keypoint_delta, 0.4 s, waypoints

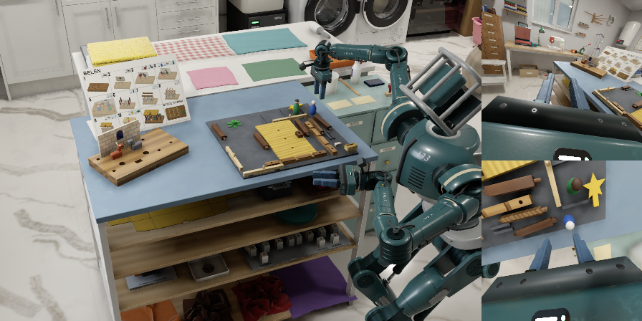R 347 1106 2201, 0 100 1, -33 -1 94, 43. L 250 1049 1481, -100 -1 8, 8 1 100, 30. Base. Camera 1225, 0 55 83, 100 0 0

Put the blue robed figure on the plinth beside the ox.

R499500500501500499501500499 L500500501 B487497501
